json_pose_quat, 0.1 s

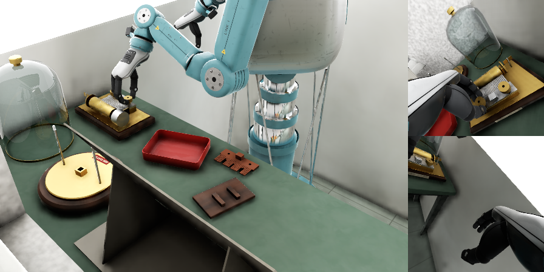R 323 -89 95, 0 0 -100, 100 0 0, 55, tips 15 12 124, 21 82 126, 4 82 125. L 411 231 70, 0 0 -100, -37 -93 0, 18, tips 15 -30 124, 24 -64 125, 7 -62 125. Base. Camera -24 1140 617, 19 -80 -57, -98 -22 -1
{"right": {"position": [0.323, -0.089, 0.095], "rotation": [0.000, -0.707, -0.707, 0.000], "gripper": 0.055, "thumb": [0.015, 0.012, 0.124], "index": [0.021, 0.082, 0.126], "middle": [0.004, 0.082, 0.125]}, "left": {"position": [0.411, 0.231, 0.070], "rotation": [0.000, 0.982, -0.188, 0.001], "gripper": 0.018, "thumb": [0.015, -0.030, 0.124], "index": [0.024, -0.064, 0.125], "middle": [0.007, -0.062, 0.125]}, "base": [0.000, 0.000, 0.000]}

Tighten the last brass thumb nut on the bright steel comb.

{"right": {"thumb": [0.015, 0.011, 0.124], "index": [0.021, 0.083, 0.126]}, "left": {"rotation": [0.000, 0.977, -0.211, 0.001], "gripper": 0.002, "thumb": [0.016, -0.041, 0.121], "index": [0.023, -0.058, 0.124], "middle": [0.006, -0.058, 0.123]}}
